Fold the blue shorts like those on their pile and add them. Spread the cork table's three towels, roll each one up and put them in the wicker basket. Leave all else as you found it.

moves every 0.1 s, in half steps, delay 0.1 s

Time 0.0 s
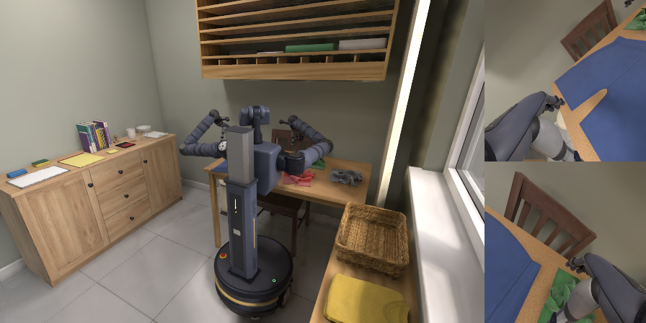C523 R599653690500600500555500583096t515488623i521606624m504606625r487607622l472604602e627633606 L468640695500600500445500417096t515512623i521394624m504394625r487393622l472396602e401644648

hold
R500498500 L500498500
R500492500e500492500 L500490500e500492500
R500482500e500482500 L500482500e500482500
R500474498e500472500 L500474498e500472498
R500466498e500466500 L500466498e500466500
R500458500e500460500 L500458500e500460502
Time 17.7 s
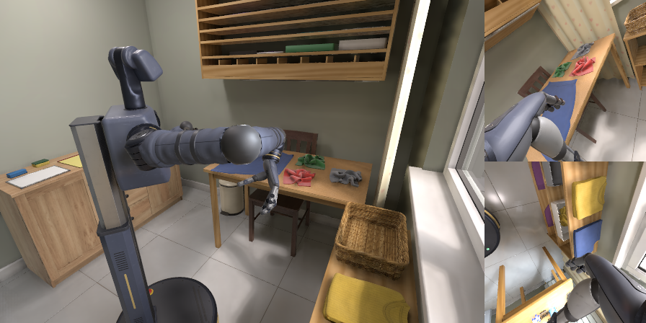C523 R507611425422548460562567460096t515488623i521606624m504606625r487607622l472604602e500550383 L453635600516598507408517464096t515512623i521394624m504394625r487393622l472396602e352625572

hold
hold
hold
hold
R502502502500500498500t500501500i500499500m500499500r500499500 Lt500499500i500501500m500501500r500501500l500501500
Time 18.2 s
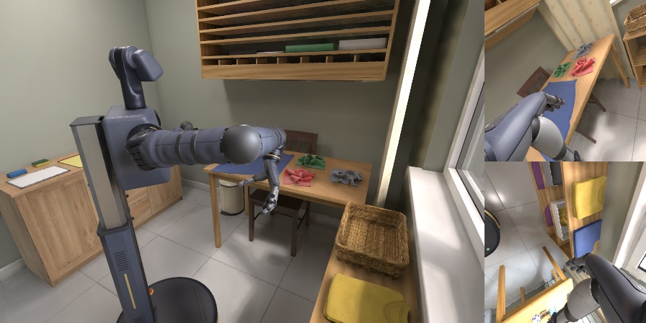C523 R507611425422548460562567459096t515488623i521606624m504606625r487607622l472604602e500550383 L453635600516598507408517464096t515512623i521394624m504394625r487393622l472396602e352625572

R508506510505494490500t500509501i500491501m500491500r500491500l500493504e500488506 L502502492500498498500t500491501i500509501m500509500r500509500l500507504
R515512517509488482500t500512501i500487501m500488500r500488500l500491505e498478506 L501506486502498496500t500488501i500513501m500512500r500512500l500508504
R519514519511488475500t500515501i500486501m500488500r500488500l501491504e498486504 L501508484502498496500t500485501i500514501m500512500r500512500
R519516521513488473500t500513500i500488500m500488500r500488500l501490504e498496500 L501506484502498496500t500487500i500512500m500512500r500512500l501507503
R521516521513486475500t500512500i500489500m500488500r500488500l500492502e498498496 L501506484502498496500t500488500i500511500m500512500r500512500l501508503
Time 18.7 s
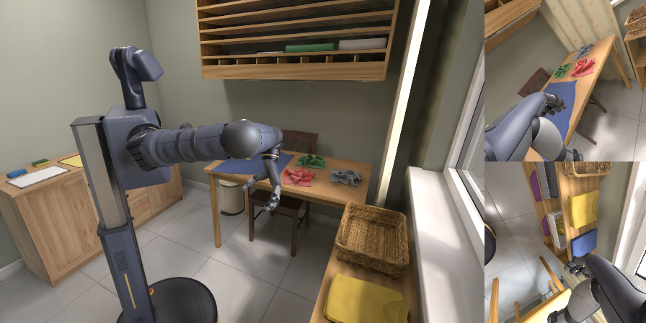C523 R510613428431559458572561467078t515500624i521592626m504595625r488595622l472596607e500547383 L454636598518598508409519463078t515500624i521408626m504405625r488405622l472403606e352626570

R521516519513486475500t500513500i500489500m500488500r500488500l500487502 L501508484502498496500t500488500i500511500m500512500r500512500l500511502
R519518519513488475500t500510500i500490500m500488500r500489500l500488500 L503508484502496496500t500495500i500505500m500510500r500510500l500513501
R517518521513488475500i500497500m500499500r500495500l500494500 L503506484502496496500t500497500i500505500m500505500r500505500l500505500
R519518519511488475500t500499500i500497500m500498500r500498500 L501506484502498496500t500498500m500503500r500503500l500504500
R519518519511488475500t500503500i500496500m500498500r500498500l500499500 L501508484502498496500t500502500i500501500m500501500
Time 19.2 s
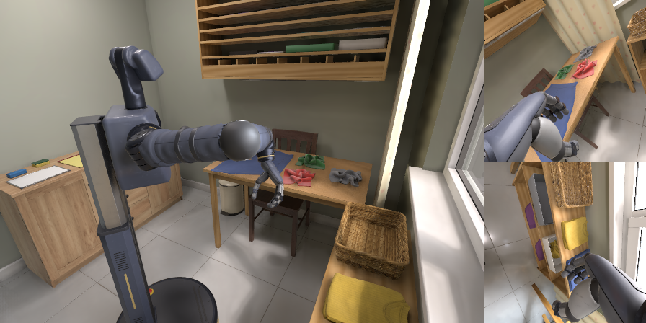C523 R516619434452578459588545483045t515517624i521577626m504578625r488578622l473579609e499547382 L455638594522597510411524461049t515486624i521421626m504422625r488422622l473419609e351629564

R519518519513486473500t501514498i500490499m500493499 L501508484502498496500t500494499i500503499m500503499
R519518519513486473500t500503500i500498500m500499500 L501506484502498496500t500498500i500501500m500501500
R519518517511488475500t500497500i500503500m500499500 L501506482502496496500t500494500i500503500m500502500
R517520521513486477500 L503508482502496494500t500501500i500499500m500499500
R514528539517482483500 L503510482502498494500t500501500
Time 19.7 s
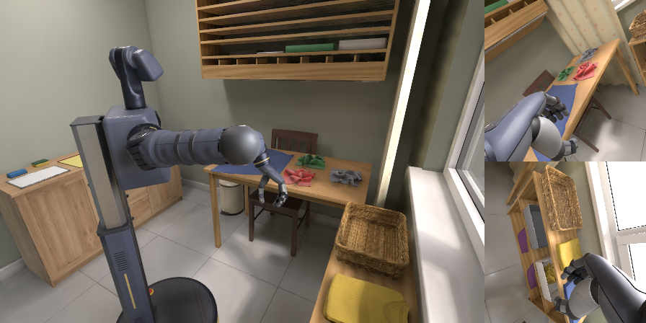C523 R523624439477590463597524498037t515522624i521572625m504576625r488576622l473578609e499550381 L455640589525596512413528459043t515482624i521425625m504424625r488423622l472421609e350632557

R511534558520480491500 L503514480504498494500m500499500
R511538566520478495500 L503516478504496494500
R511540568520476497500 L503516476504496494500
R511542566522476497500 L503514476504496494500
R511542566522476495500 L503512476504498494500
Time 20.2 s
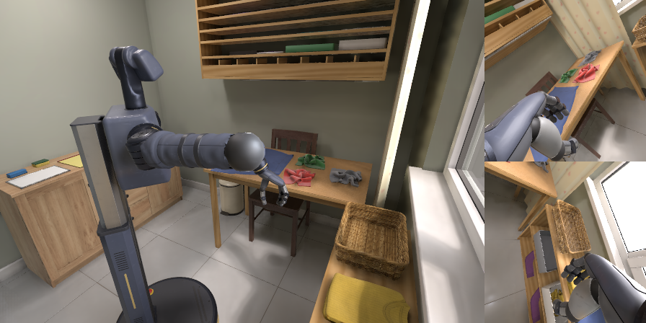C523 R527634455492597476597514520042t515518624i521575625m504575625r488576622l473578609e502555384 L456643584530594516416534457044t515483624i521424625m504423625r488423622l473421609e349635546

R511540564522478495500 L503512476504498494500
R509540566522478497500e511528519 L505514476502496494500
R511540566522476497500e511526523 L503516478502496494500e494504458
R511538562520478495500e511528521 L503514478504498494500e488492467
R506522538514486495500 L501508486e491492480
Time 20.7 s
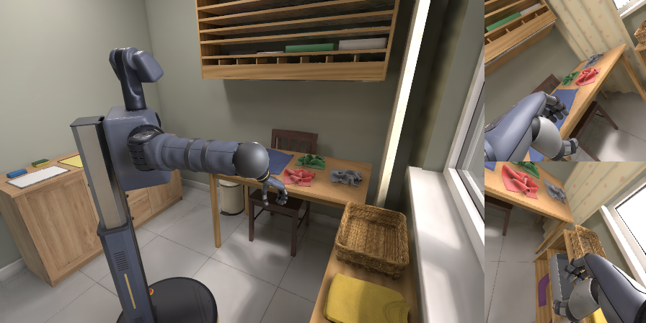C523 R530645473498600494590504543042t515518624i521575625m504575625r488576622l473578609e505563390 L457647577535592519420540456044t515483624i521424625m504423625r488423622l473421609e348637535

R503510512 Le498500494
L500500500500500498500
R500500500
L500500500
B500500501
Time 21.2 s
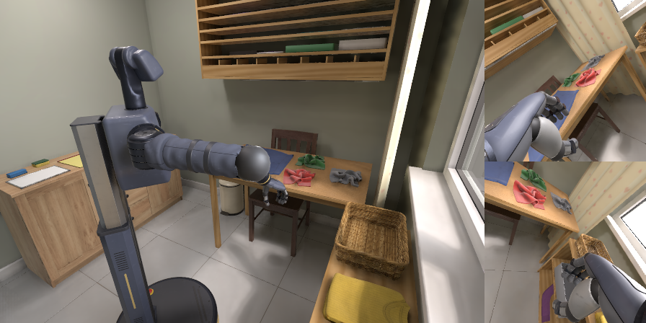C523 R531648478500600500587500549042t515518624i521575625m504575625r488576622l473578609e506566392 L457648575537591521421542456044t515483624i521424625m504423625r488423622l473421609e347636532

B503500507
B509500519
B516500532
R504502506 L502502504 B522501544
B527501555
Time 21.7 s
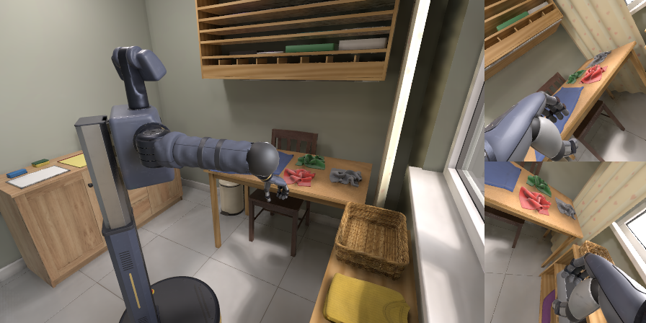C523 R534648489500600501584499555042t515518624i521575625m504575625r488576622l473578609e513566400 L454648581536590523424543451044t515483624i521424625m504423625r488423622l473421609e347636531

B531502563
R498500502 L498500502 B534502569
L498500502500498500500 B535502573
R500500502 B536503574
B536503574
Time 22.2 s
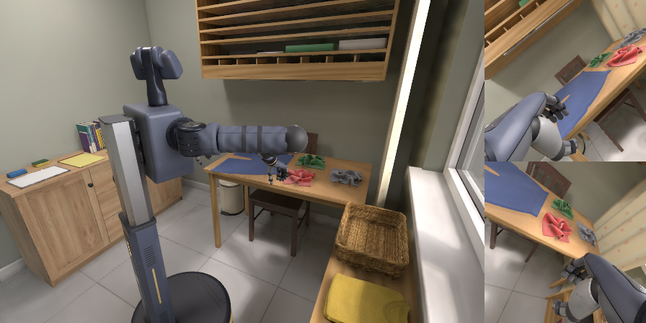C523 R540648534500600500567500574042t515518624i521575625m504575625r488576622l473578609e541566439 L439648602528591532440542433044t515483624i521424625m504423625r488423622l473421609e348636526

B534502569
B531502562
B527502556
R498498496500500500500 B522501545
B516501532
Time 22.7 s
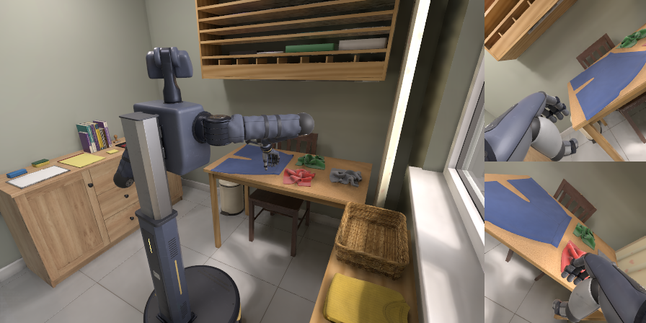C523 R535648576500600500547500588042t515518624i521575625m504575625r488576622l473578609e559566487 L420648618520591537458542420044t515483624i521424625m504423625r488423622l472421609e351636521

R500498496 B510501521
R502498496 L502498496 B505501509
R502498494 L502498498500502500500 B510500501
B523500500
B537500500
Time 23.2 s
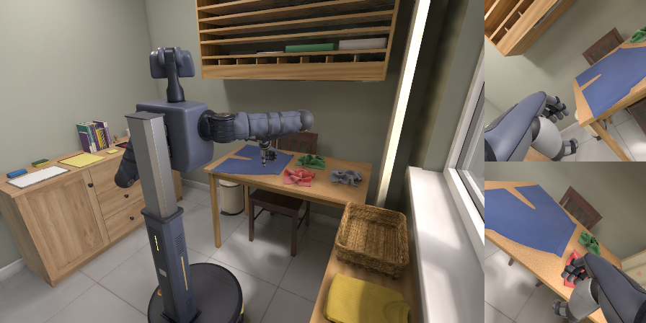C523 R534647585500600501543499590042t515518624i521575625m504575625r488576622l473578609e563566501 L417647622518590539461543418044t515483624i521424625m504423625r488423622l473421609e353636522

B548500499
R504506510 B555500498
B558500498
B556500498
B549500498
